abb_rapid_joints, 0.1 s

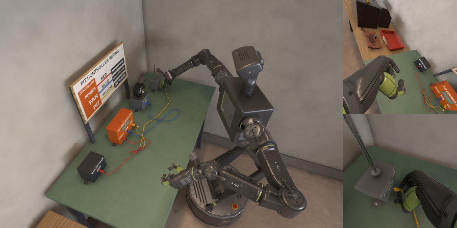R joints 48 86 -76 90 47 -66 155, 381 -651 845, 47 -10 -88, -51 -84 -18, 1, tips 18 34 106, 18 56 108, 7 45 62, -10 43 56, -22 42 50. L joints 45 89 -45 129 57 -40 123, 476 280 1081, 46 -75 -48, -74 -62 25, 12, tips 17 -28 106, 17 -66 108, 6 -44 74, -10 -40 66, -22 -39 59. Torso joints 433. Base. Camera 543 795 1963, -12 -70 -70, -99 16 1
T_ROB_R: MoveAbsJ [47.6,86.3,-76.1,90.3,46.5,-66.1,155.3], vmax, fine, tool0;
T_ROB_R: g_MoveTo 1.4;
T_ROB_R: Set_thumb [18.1,34.4,105.9];
T_ROB_R: Set_index [18.5,56.4,107.8];
T_ROB_R: Set_middle [6.7,45.1,62.1];
T_ROB_R: Set_ring [-9.9,43.2,55.9];
T_ROB_R: Set_little [-22.3,42.1,50.4];
T_ROB_L: MoveAbsJ [45.3,89.2,-45.4,129.0,57.2,-39.9,123.5], vmax, fine, tool0;
T_ROB_L: g_MoveTo 12.4;
T_ROB_L: Set_thumb [17.2,-27.6,106.2];
T_ROB_L: Set_index [17.2,-66.5,108.0];
T_ROB_L: Set_middle [6.1,-43.5,74.2];
T_ROB_L: Set_ring [-9.7,-40.3,65.9];
T_ROB_L: Set_little [-21.5,-38.6,59.0];
Set_torso [433.0];
Set_base [0.0,0.0,0.0];

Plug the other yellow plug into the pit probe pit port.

T_ROB_R: MoveAbsJ [47.9,85.5,-75.7,89.0,46.7,-66.2,154.3], vmax, fine, tool0;
T_ROB_R: g_MoveTo 0.0;
T_ROB_R: Set_thumb [19.3,42.2,102.0];
T_ROB_R: Set_index [20.2,47.4,103.3];
T_ROB_R: Set_ring [-10.0,43.3,55.8];
T_ROB_R: Set_little [-22.1,42.1,50.3];
T_ROB_L: MoveAbsJ [45.4,89.1,-45.4,129.0,57.1,-40.0,123.5], vmax, fine, tool0;
T_ROB_L: Set_thumb [17.2,-27.5,106.9];
T_ROB_L: Set_index [16.9,-66.4,107.9];
T_ROB_L: Set_middle [6.1,-43.4,73.8];
T_ROB_L: Set_ring [-9.7,-40.3,66.1];
T_ROB_L: Set_little [-21.3,-38.6,59.0];
Set_base [-0.1,-0.1,0.0];
